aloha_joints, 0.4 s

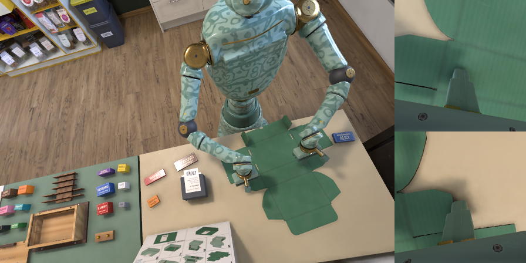R joints 54 33 -64 80 68 -84 68, 569 -222 20, 34 0 -94, 1 -100 1, 0. L joints 65 19 -84 75 70 -79 85, 561 82 17, 34 -5 -94, 2 -100 6, 0. Torso joints 394. Base. Camera 687 -323 1061, -43 -3 -90, 31 93 -19
[1.136, 0.327, -1.459, 1.305, 1.222, -1.377, 1.492, 0.00, 0.944, 0.575, -1.123, 1.401, 1.182, -1.464, 1.178, 0.00, 0.394, 0.000, 0.000, 0.000]

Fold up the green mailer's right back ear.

[1.126, 0.321, -1.461, 1.284, 1.216, -1.355, 1.475, 0.00, 0.971, 0.598, -1.068, 1.479, 1.305, -1.486, 1.200, 0.00, 0.394, 0.000, 0.000, 0.000]
